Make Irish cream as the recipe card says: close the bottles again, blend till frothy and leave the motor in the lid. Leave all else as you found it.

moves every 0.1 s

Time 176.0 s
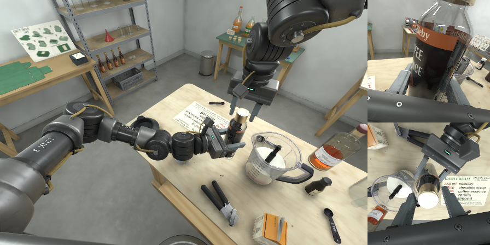C549 R547589330500600499413501549049e590490293 L554619332594517528528500404055e428588324 E505549

R500500500500534500500e502503502
R500500499500543500500
R500500499500548499500
R500500499501548499500
R500500500501547500500
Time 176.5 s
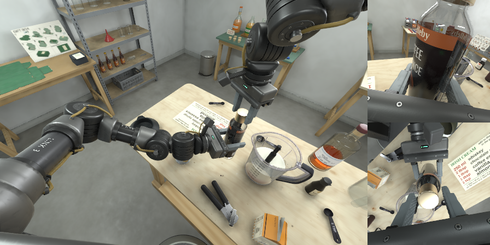C549 R547589331501600499468501595049e592492295 L554618332594517528528500404055e428588324 E505549

R500500499500538500500
R500500499500527500492e501502501
R499500499500515500500
R499499499500506500500
R499499499500501500492
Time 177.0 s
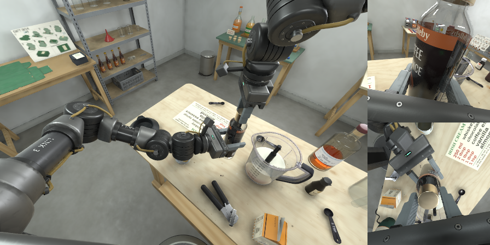C549 R547589330500600499509501600041e593493296 L554618332594517528528500404055e428588324 E505549

hold
R500500499500500500492
hold
R500500499500500500492
hold
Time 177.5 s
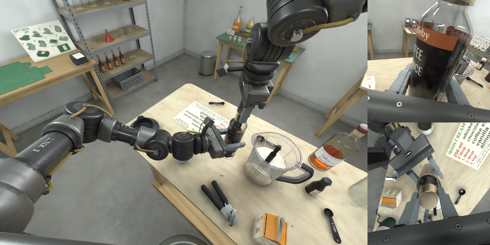C549 R547589330500600499510501600034e593493296 L554618332594517528528500404055e428588324 E505549

hold
hold
R500500500500493500500
R500499500500484500500
R500499499500472500500
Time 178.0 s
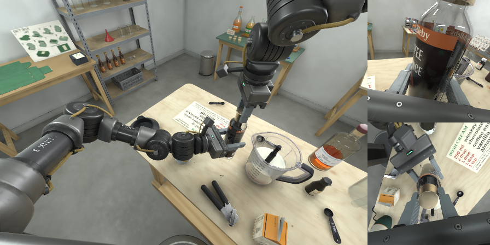C549 R547589330500600499500501600034e593493296 L554618332594517528528499404055e428588324 E505549

R499499499500462500500
R499499499500457500500
R500499500500457500500e494492496
R500499500500466500500
R500499500500477500500
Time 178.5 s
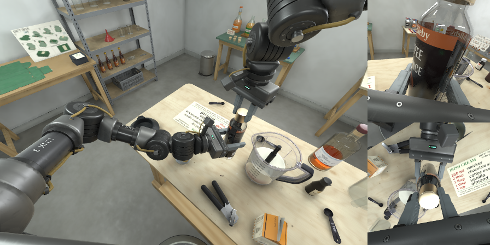C549 R547589330500600499437501578034e591491294 L554619332594517528528499404055e428588324 E505549

R500500499501488500500
hold
hold
hold
R500499500500498500500
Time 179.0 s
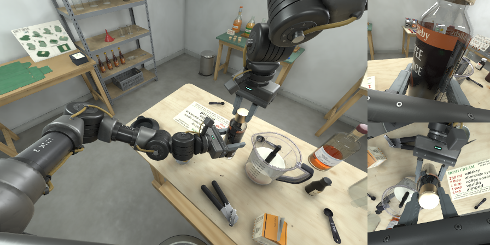C549 R547589330500600499429500571034e591490294 L554619332594517528528500404055e428588324 E505549

R499499500500488500500
R499499500500479500500
R499497500500479500500
R500494499500484500500
hold
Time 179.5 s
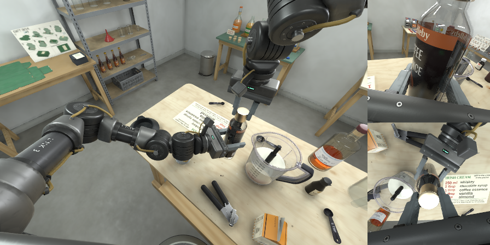C549 R547588330500600499413501549034e590489293 L554619332594517528528499404055e428588324 E505549

R500498499501497500500
hold
R500500500500500500500
hold
hold
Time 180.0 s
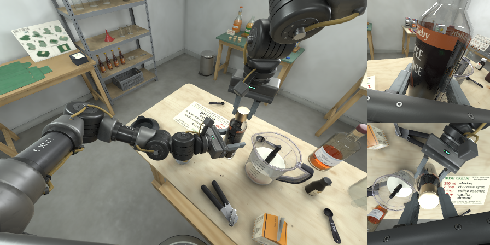C549 R547588331500600499412501547034e590489293 L554619332594517528528499404055e428588324 E505549

R499499499
R499495499
R500490499
R500484499
R500478499
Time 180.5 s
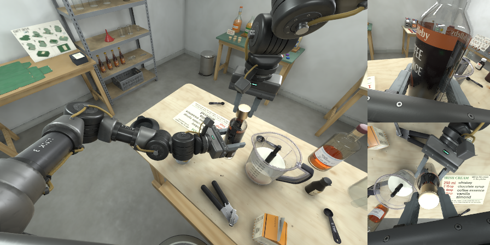C549 R547584330500600499412500547034e590487291 L554619332594517528528500404055e428588324 E505549

R499474499
R499475499
R499480500
R500487500
hold
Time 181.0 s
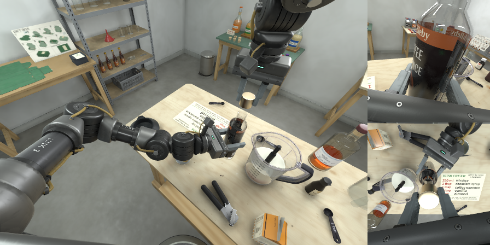C548 R546573331500600499412500547034e589482286 L554619332594517528528500404055e428588324 E505549

hold
R500500499
hold
hold
hold
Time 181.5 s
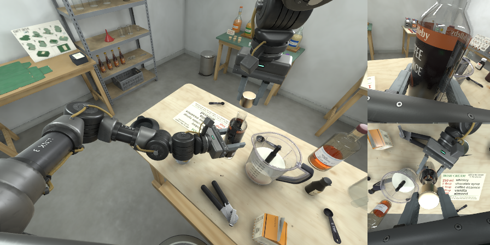C549 R546573330500600499412501547034e589482286 L554619332594517528528500404055e428588324 E505549

hold
hold
hold
R501499501500507500500e498498499
R503495503500514500500
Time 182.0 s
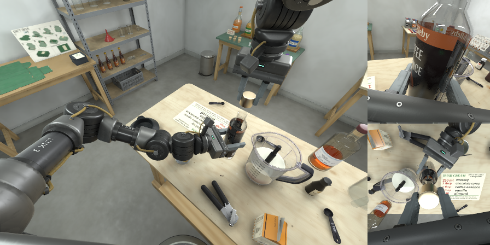C549 R547573331500600499413501550034e589482286 L554619332594517528528500404055e428588324 E505549

R505476505500525500500
R508457507500533500500
R514445513500541499500
R521449518500544499500
R530464528500548499500
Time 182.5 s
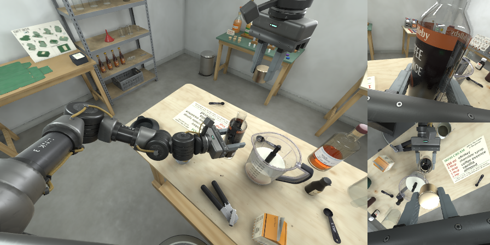C548 R553554337500600499456501590034e586477281 L554619332594517528528500404055e428588324 E505549

R537484535500549499500
R541509539500547499500
R541527538500542499500
R538541534500536499500
R533547528501532499500
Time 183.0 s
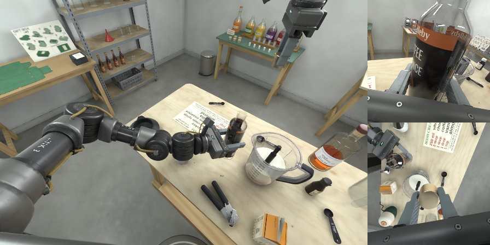C549 R571558354500600498532502595034e587487291 L554619332594517528528500404055e428588323 E505549

R527553523501529499500
R522555520501526499500
R518559518501525500500
R515560515501523500500
R513562512500522500500
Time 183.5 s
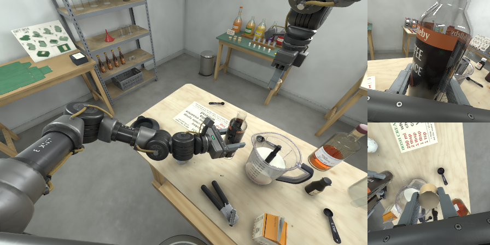C549 R583586365500600499572501570034e596507303 L554619332594517528528500404055e428588324 E505549

R510562509500521500500
R506563505500521499500
R502561503501519499500
R498562500501519500500e511548510
R496562497501519500500
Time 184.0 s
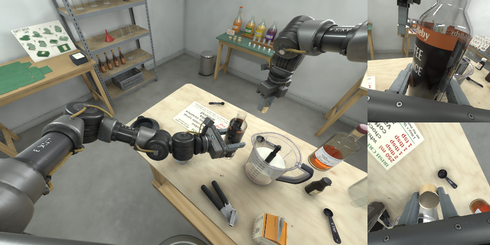C549 R586618368500600499592501540034e601529311 L554619332594517528528500404055e428588324 E505549

R493562493501519500500
R489561490500519500500
R484558487500519500500
R480556484500519500500
R481547484501519500500
